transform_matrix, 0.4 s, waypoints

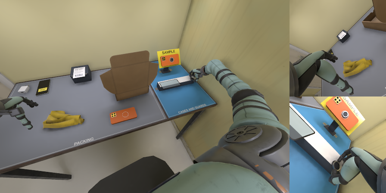R 503 -647 46, 0 0 -100, 99 -14 0, 16, tips 14 19 91, 14 58 92, 5 37 55. L 461 240 216, 0 0 -100, -100 0 0, 81, tips 13 10 103, 18 -89 104, 3 -90 105. Base. Camera 114 -36 575, 56 -30 -77, -43 -90 4
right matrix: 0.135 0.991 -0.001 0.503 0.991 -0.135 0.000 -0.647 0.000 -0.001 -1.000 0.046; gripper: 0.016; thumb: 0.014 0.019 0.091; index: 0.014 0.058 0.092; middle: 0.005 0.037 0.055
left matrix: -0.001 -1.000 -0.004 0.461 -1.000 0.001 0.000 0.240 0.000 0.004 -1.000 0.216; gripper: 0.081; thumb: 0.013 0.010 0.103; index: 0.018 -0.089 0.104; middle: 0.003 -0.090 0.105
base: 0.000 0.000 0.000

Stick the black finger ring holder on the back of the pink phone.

right matrix: 0.135 0.991 -0.001 0.501 0.991 -0.135 0.001 -0.635 0.001 -0.001 -1.000 0.076; gripper: 0.013; thumb: 0.014 0.021 0.090; index: 0.014 0.055 0.091; middle: 0.005 0.037 0.056
left matrix: -0.001 -1.000 -0.003 0.460 -1.000 0.001 -0.001 0.241 0.001 0.003 -1.000 0.216; middle: 0.003 -0.089 0.105
